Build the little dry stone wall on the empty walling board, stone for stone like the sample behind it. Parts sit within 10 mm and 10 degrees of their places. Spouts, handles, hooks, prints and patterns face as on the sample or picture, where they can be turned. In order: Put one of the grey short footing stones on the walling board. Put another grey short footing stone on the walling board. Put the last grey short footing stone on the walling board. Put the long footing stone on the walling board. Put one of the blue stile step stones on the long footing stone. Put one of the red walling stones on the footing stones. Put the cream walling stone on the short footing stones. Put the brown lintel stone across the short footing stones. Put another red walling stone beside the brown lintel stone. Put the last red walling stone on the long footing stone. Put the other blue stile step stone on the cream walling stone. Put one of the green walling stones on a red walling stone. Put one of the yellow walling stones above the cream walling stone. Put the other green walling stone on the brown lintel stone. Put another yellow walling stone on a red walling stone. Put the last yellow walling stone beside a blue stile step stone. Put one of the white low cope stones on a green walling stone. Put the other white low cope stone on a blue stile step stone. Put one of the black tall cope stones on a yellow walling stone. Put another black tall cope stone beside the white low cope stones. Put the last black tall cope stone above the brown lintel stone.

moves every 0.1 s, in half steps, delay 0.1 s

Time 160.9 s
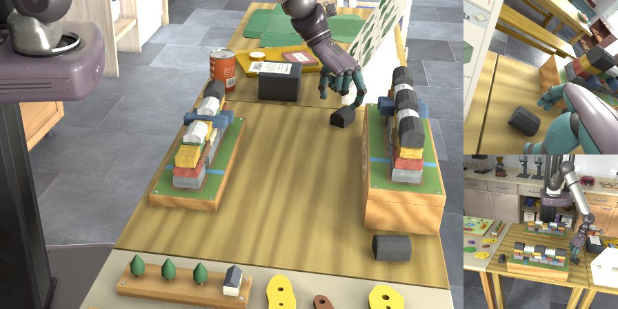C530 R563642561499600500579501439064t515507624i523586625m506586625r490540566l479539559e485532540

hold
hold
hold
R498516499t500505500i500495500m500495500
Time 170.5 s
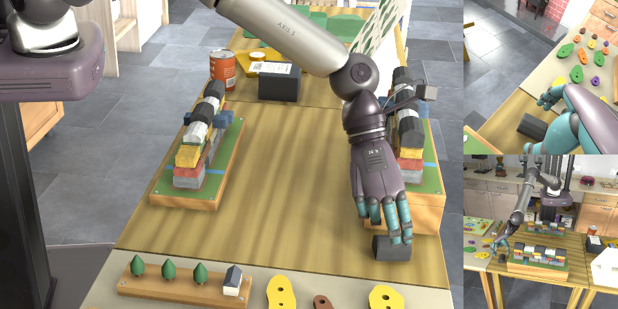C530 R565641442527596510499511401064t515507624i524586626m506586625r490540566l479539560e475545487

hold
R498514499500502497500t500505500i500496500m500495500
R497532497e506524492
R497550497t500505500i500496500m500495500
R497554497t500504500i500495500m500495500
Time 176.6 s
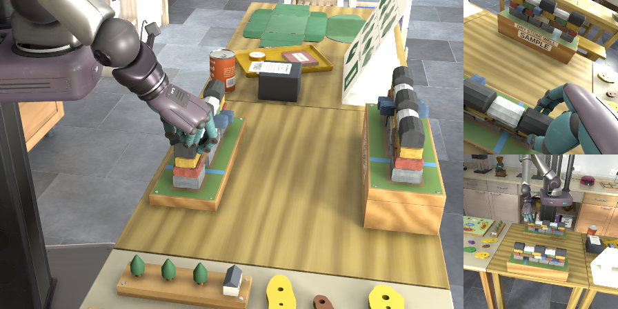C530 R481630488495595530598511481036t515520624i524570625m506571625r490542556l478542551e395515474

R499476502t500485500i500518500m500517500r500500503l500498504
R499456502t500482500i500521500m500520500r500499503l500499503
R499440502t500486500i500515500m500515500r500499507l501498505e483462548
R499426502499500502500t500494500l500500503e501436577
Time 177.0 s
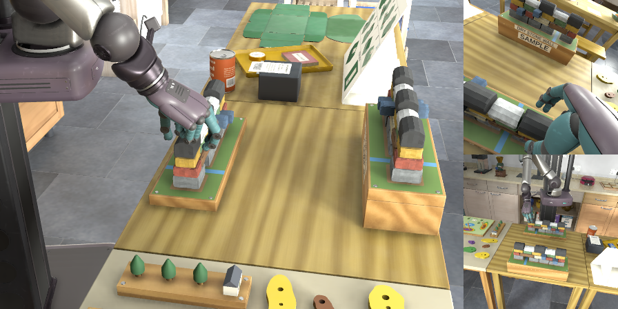C530 R481626488495595530598511481070t515504625i524590626m506589625r490541559l478540554e392512478

R500422503l500500503e523418603
R502420501r500500502l500500502e536414619
R502420501r500500502e540422623
R504426501501500498500r500500502l501500501e538438613
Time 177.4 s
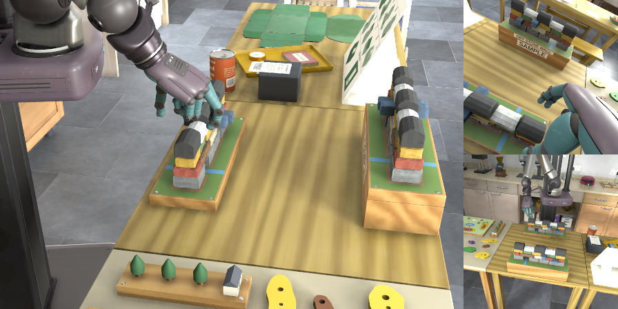C530 R480614488494596529598512481076t515501625i524592626m506592625r490540564l478540558e396499496

R503440503l501500501e530456588
R502460501e519474561
R500478500l500499501e511486533
R500490500
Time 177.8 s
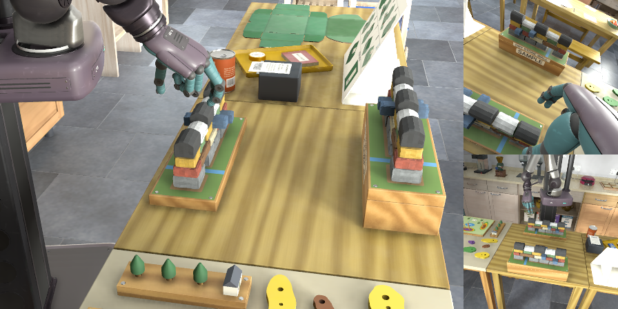C530 R481605488495596529598511481076t515501625i524592626m506592625r490541566l479540559e400494508

hold
hold
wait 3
R500502500
hold
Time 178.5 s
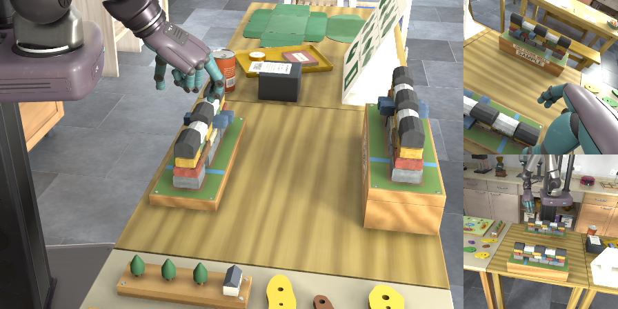C530 R481604488495595529598511482076t515501625i524592626m506592625r490540566l478539559e400493508

hold
hold
hold
hold
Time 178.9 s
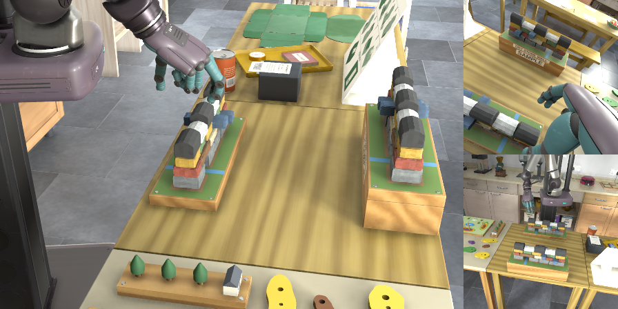C530 R481604488495595529598511482076t515501625i524592626m506592625r490540566l478539559e400493508

hold
hold
hold
hold
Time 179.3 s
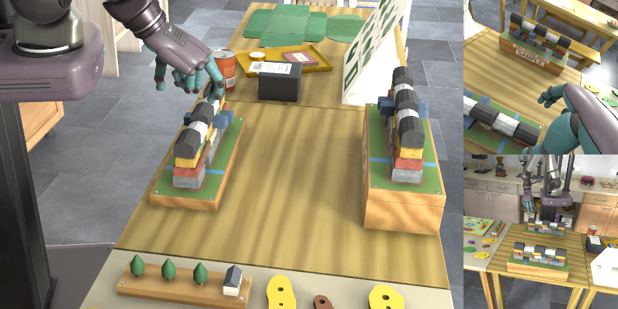C530 R481604488495595529598511481076t515501625i524592626m506592625r490540566l478539559e400493508

hold
hold
hold
hold
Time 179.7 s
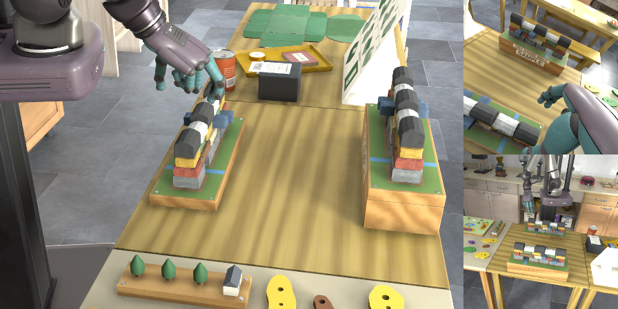C530 R481604488495595529598511481076t515501625i524592626m506592625r490540566l478539559e400493508

done
